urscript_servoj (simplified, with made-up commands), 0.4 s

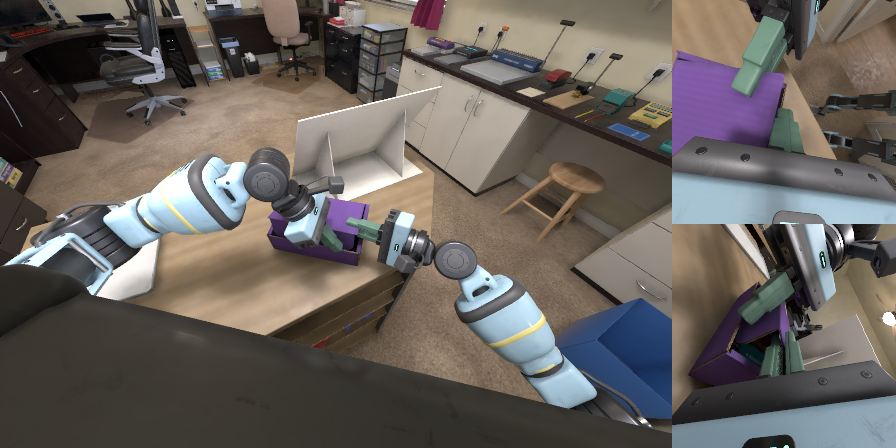R joints 47 24 -43 107 86 -35 -122, 471 45 116, 26 96 -9, 26 2 97, 6. L joints 78 41 -62 116 83 -75 -23, 426 72 94, 0 -54 -84, -100 -1 0, 0. Torso joints 453. Base. Head 12 51. Camera 160 16 503, 62 13 -78, 21 -98 0
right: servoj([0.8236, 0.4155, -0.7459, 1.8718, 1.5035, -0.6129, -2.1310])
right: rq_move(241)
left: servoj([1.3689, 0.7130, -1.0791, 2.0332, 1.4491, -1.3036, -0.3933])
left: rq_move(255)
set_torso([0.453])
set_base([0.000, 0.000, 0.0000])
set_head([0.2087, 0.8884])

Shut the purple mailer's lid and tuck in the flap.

right: servoj([0.8212, 0.4121, -0.7537, 1.8653, 1.5237, -0.6301, -2.1575])
right: rq_move(245)
left: servoj([1.3922, 0.7686, -1.0358, 2.1007, 1.5019, -1.3313, -0.3674])
set_base([0.000, 0.000, 0.0004])
